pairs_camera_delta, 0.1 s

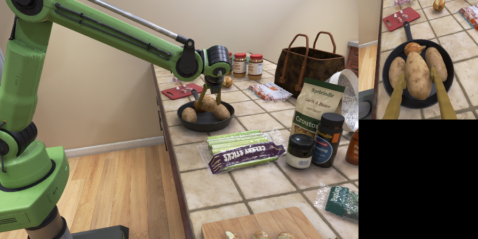R 125 -72 950, 1 45 90, 99 -12 5, 62. Camera 492, -8 -89 -46

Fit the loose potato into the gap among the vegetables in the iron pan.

position x=-2 y=+3 z=+2 rotation rx=+0.0 ry=-0.3 rz=+0.1 grip=-9
